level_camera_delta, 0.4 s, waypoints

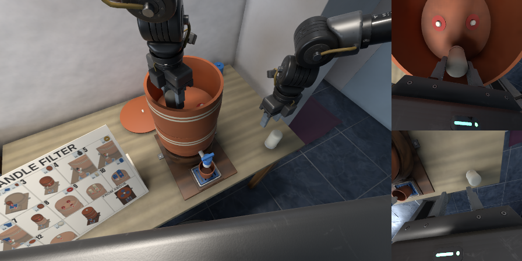R 254 524 377, 0 100 0, 89 0 46, 45. L -60 383 346, 0 100 0, 68 0 -74, 45. Base. Head -7 57. Camera 717, 0 84 54, 100 0 0

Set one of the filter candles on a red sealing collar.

R500500500 L500503500500500500494 B500500500
